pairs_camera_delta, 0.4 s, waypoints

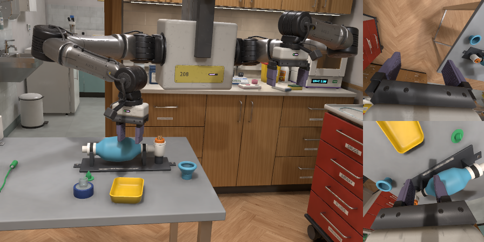R -152 48 1023, -6 96 28, -97 -12 21, 44. L 326 -122 1073, -6 96 29, -97 2 -26, 94. Base. Camera 474, 6 -96 -29

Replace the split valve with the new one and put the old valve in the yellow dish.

R: position x=+83 y=-24 z=+92 rotation rx=-0.3 ry=+13.3 rz=+4.0 | base forward=+0 left=+0 turn_left=+0.0
